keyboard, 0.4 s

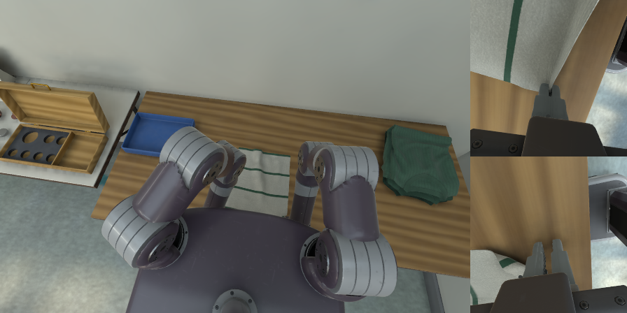R 209 1000 165, 0 100 6, -16 6 -99, 13. L -63 994 216, 8 99 12, -15 13 -98, 2. Base. Head 8 62. Camera 1025, 0 88 47, 100 0 0

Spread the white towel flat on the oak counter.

R> a1 r6 w1 z3 L> x2
